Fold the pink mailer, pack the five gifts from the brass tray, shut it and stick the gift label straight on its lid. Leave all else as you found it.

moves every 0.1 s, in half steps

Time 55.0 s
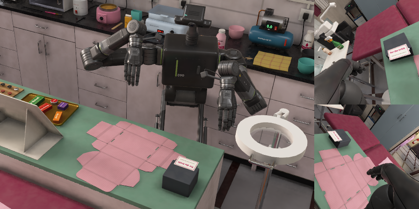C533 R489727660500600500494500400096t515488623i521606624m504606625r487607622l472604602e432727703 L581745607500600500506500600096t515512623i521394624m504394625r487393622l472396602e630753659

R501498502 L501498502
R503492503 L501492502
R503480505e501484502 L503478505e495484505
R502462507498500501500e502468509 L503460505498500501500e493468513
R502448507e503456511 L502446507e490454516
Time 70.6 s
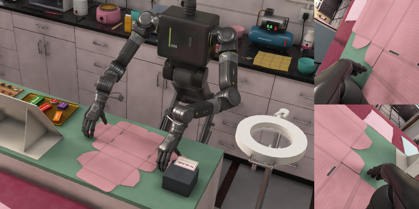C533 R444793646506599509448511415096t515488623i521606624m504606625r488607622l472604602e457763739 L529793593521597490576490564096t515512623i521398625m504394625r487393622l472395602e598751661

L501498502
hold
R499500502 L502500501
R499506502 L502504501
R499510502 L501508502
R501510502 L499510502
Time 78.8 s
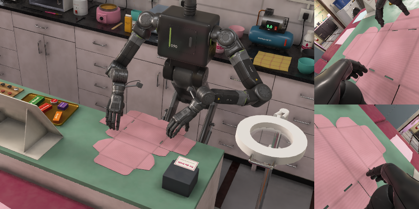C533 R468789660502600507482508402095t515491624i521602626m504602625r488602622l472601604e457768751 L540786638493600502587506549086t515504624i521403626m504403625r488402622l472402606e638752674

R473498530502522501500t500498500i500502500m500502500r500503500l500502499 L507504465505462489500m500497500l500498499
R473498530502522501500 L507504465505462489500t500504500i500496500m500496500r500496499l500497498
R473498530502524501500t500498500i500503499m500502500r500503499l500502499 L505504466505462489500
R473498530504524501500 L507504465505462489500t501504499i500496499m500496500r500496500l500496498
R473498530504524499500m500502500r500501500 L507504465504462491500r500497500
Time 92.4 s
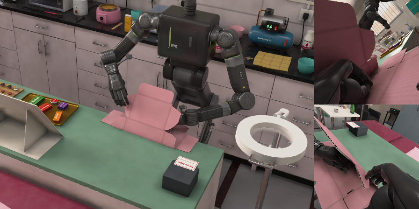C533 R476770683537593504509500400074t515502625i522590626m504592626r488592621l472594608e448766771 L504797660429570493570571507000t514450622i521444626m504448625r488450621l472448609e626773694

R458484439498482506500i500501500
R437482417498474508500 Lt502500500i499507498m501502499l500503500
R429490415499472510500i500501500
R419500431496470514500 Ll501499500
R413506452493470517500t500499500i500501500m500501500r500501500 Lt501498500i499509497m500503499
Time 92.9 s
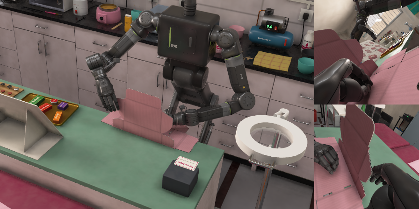C533 R461768666529595510530501405075t515502625i522592626m504592626r488592621l472594608e442757752 L504797660429570493570571507000t515450621i521443627m504447625r488450621l472450609e626773693

R425510486491468518500 Lt501497500
R450508518489468520500t500498500i499502500m500502500r500502500l500501499 Lt501496499i499510497
R494510546489470520500 Lt502495498i499511496m500504498
R535510563487470519500t500498500m500502500r500502500l500502499
R562510570487468519500i500501500 Lt501500500i500508497m501502499l500504500
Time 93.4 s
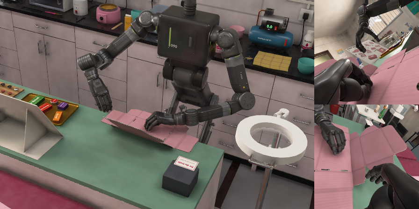C533 R452771671511599506555499417079t515500625i521594626m504594626r488594621l472595607e439754756 L504797660429570493570571507000t514449622i521444627m503448626r488450621l473447609e626773693

R566510571487468519500
R548508552490478514500
R524504525 Lm500503499l500497500
R505498503500498500500 Lt501498499i498509497m500503498
Lt501497499
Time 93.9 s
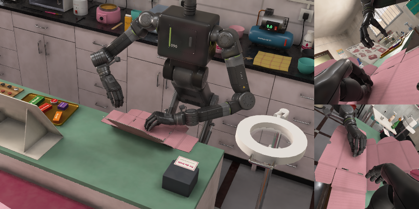C533 R461773681500600500567500426080t515499625i521594626m504594626r488595621l472596607e439757766 L504797660429570493570571507000t514449622i522444626m504447626r488450621l473448609e626773693

Lt502496498i498510496m500504498
Lt502495498
R502500501m500499500r500498500l501496502 Li499511496r500501500l500501500
R518504509495502497500t500504500i500496500m500496500r500495500 L500492500501498496500t502498499i499509497m501503499r500499500l500500499
R539510523490504491500 L501478498500496492500t501505501i500504498m501499499r500496500l500497500
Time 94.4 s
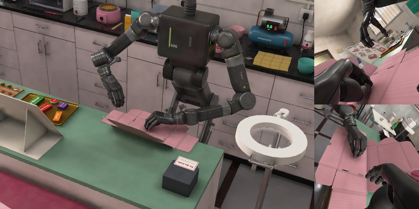C533 R464773682502600498567497426076t515501625i521592626m504592626r488592621l473592608e439757767 L504796661431572493571570508000t514451622i521444626m504448625r488450621l473448609e626772692

R553514535487506488500t500505500i500496500m500495500r500494500l500497501e526532559 L501466498500500485500t501513503i500499499m500495500r500492501l500493500e519448427
R556514538485506488500t500503500i500496500m500495500r500495500l500496501 L501468496502506478500t501515502i500494499m500492500r500492500l500494500e502464447
R560514539485506488500t500507500i500492500m500495500r500495500l500495501 L502476494504510470500t500511503i500498500m500496501r500496500l500496500
R562516539483506487500t500509500i500496500m500495500r500495500l500495500 L502482492502512468500t500510500i500494500m500493500r500493500l500493500
R564516540483506485500t500510500i500494500m500492500r500495500l500495500 L503484490502514469500t500505500i500497500m500497500r500495500l500495500
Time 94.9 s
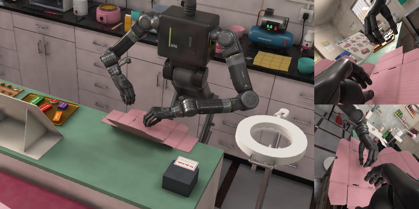C533 R479777691513598484562479424059t515510625i521584626m504585626r488584621l473585609e446765783 L505791659448585498585552503012t515466624i521440625m504439625r487440621l472438609e626764679

R564518540483506485500t500509500i500496500m500495500r500495500l500496500 L507490487498516475500t500509500i500492500m500492500r500491500l500492500
R563518535483506485500t500505500i500492500m500495500r500495500l500495500 L510496486499518479500t500502500i500498500m500498500r500498500l500497500
R561520527481506487500i500495500m500494500r500495500l500496500 L512498487499520481500t500506500i500494500m500493500r500494500l500493500
R556520515481508487500t500503500i500495500r500495500l500496500e568524555 L509498488499520481500t500503500i500497500m500497500r500497500l500496500
R553520504481508487500t500504500i500495500m500495500r500495500l500496500e571524546 L509498488499520481500t500508500i500492500m500492500r500492500l500492500
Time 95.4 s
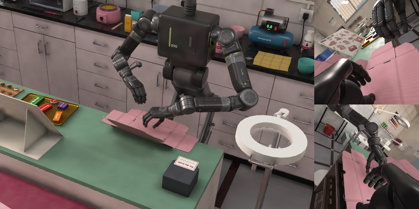C533 R494782697523592467553460425043t515518625i521576626m504575626r488576621l473578609e460770801 L508790656464593504593536488027t515474624i521432625m504432625r487432621l472430609e622757670

R549520496479508486500t500504500i500495500m500496500r500495500l500496500 L509498488499518481500t500503500i500497500m500498500r500497500l500498500
R547522494479508486500t500502499i500498499m500498499l500497500 L510498486499518481500t500507500i500493500m500493500r500493500l500493500
R547524494479510486500t501509498i500494499m500496499r500497500l500497500 L510500486499518481500t500503500i500498500m500498500r500498500l500497500
R550522492479510486500t500501500i500499500m500499500 L509500488497520481500t500508500i500493500m500492500r500493500l500492500
R550520492477508486500t500507499i500496500m500498500r500498500l500498500 L509498490497520481500t500503500i500498500m500498500r500498500l500498500
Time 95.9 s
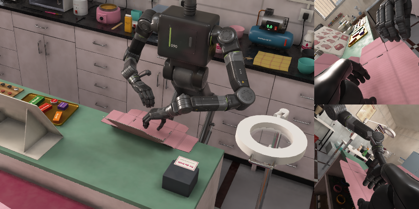C533 R507787695530580449541441431031t515524624i521570625m504571625r488571621l473573609e476774810 L511790654481598506594520472043t515482624i521424625m504424625r487423621l472421609e616752664

R549522494477508486500t499497501i500500501r500499500 L507498487499518481500t500507500i500493500m500493500r500493500l500494500
R545528493480510489500t500503500i500498500l500499500 L508500486499518481500t500503500i500498500m500498500r500497500l500498500
R539540487487512493500t500498501i500501500e546508506 L509500488499518481500t500508500i500493500m500493500r500492500l500493500
R530546481493512496500 L509504488499518481500t500502500i500498500m500498500r500498500l500498500
R516538471i500501500 L506516491498516485500t501507500i500493500m500493500r500493500l501493499
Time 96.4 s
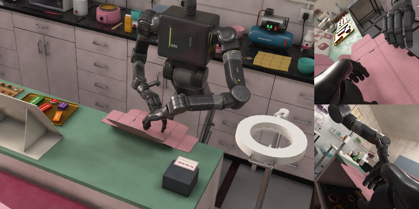C533 R517796691531571436530429436031t515524625i521570625m504570625r488570621l473572609e487775813 L514791651499600507590504457056t514489624i521418625m504417625r487416621l472415610e609747659

R500524467500504500500 L504528493499512489500t501510500i500489500m500489500r500490500l501494499
R487510461500502500500 L501532496t500514500i500486500m500486500r500487500l501491497
R484494467500504500500 L501528498t500510500l500493497
R487472478498508499500 L502518501l500495498
R493456488496512499500 Lm500493501l499495498
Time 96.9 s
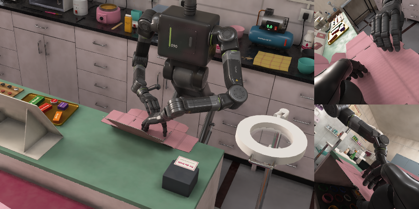C533 R515795684528570435527429435033t516522625i521570625m504570625r488570621l473572609e489778807 L514795650501600506589502454081t515502625i522403625m504408625r487403622l473405607e605747659

R493448488492518498500 Lt500502500m500492501
R490450485492522498500t498503499e555502504 Lm500491501
R489454480493522496500t498505499e552502497 Lt501502500m500491501
R484458473492522498500t498506499e549504488 Lt501503499m500490500
R480464466492522498500t498508499e551508478 Lm500490500
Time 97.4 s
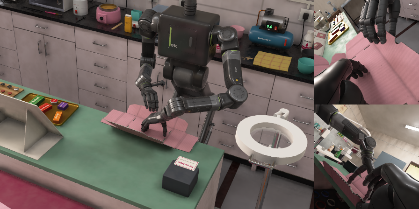C533 R512784679516565426514424436038t515517625i521570625m504570625r488570621l473572609e501779807 L514795650501600506589501454083t515501625i522403625m504404625r487403622l472403606e605747659

R477472461492524498500t498510498e556508469 Lm500491500
R477480455492524500500t498512498 Lt501504500m500493501
R477490453492520500500t498513498
R475502452494514500500t499514498 Lt501505500m501494501
R478508457t500515498 Lm502496501
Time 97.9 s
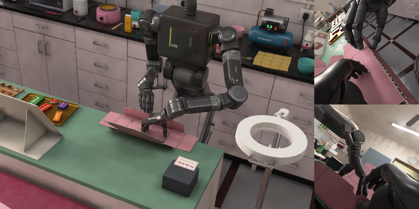C533 R506781669505561421503420439033t515522624i521570625m504570625r488570621l473572609e511781798 L514795650501600506589502454089t515504625i521403625m502398625r487403621l472403606e605747659

R485508471 Lt500494501i499503501m502502501
R496502493t499510498 Lt501486501i499507501m501505500
R512496524502496501500t498505499 Lt501477501i499511501m501508500
R523490547506488502500t498502499 Lt501473501i500511501m501510501
R521486559512482501500t499499500e474488551 Lt501477501i500506500m501509501
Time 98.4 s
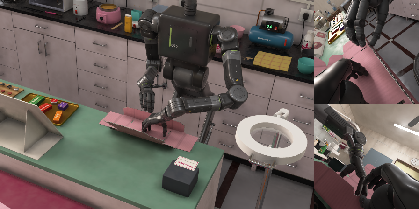C533 R508780674508562422506422438023t514532623i521570625m504570625r488570621l473572609e511781800 L515795650502600505589501454072t514496626i521414627m504402625r487403621l472403606e606747659

R504478561518482503500t500495501i500502500m500502500r500502500l500502500e461490546 Lt501486501i500501500
R473466563528490503500t500493501e464492534 L499518504502500499500t501495500i500495499m500503500
R446460556534498503500t500491501i500503500m500503500r500503500l500503500e461498513 Lt501499500i500493500
R434468536538508496500t501492501e457506484 Lt501501500i500493500m500501501
R434482514537514491500t501494500i500503500m500503500r500503500l500503500e444514460 Lt501502500i500495500
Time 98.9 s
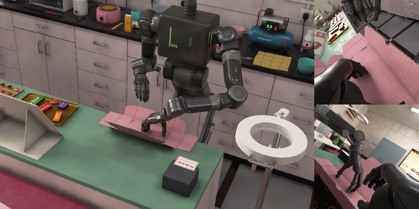C533 R499773687510580441508440420036t515522624i521573625m504573625r488573621l472575609e502780805 L514795650502600505589501454075t514497625i521408627m503405625r487403621l472403606e605747659

R434490499536518489500t501496500e434516445 Lt501502500i500497499
R434492493534518488500t500496500i500503500m500503500r500503500l500503500e439516434 Lt501503499i500498499
R434492493534518488500e450514425 Li500498499m500498500
R436494493534518488500t500497500i500503500m500502500r500503500l500503500e453510419 Lt501503500
R436494493534518488500
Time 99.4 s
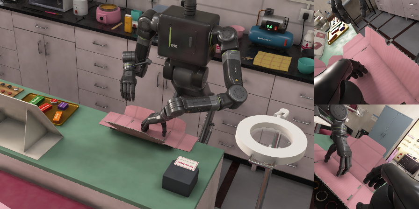C533 R482772687512593465489466407045t515517624i521577625m504577625r488577621l472580609e487783789 L514795650502600505589501454078t514498625i521405625m503406625r487403621l472403606e605747659

R436494493534518488500t500497500i500503500m500503500r500503500l500503500 Lt501503500
R436494491534518488500m500502500 Lt501504499
R436496491534518488500t500497500i500502500m500503500r500502500l500502500
R437496489532516488500 Li500499500
R436498475527514491500i500501500
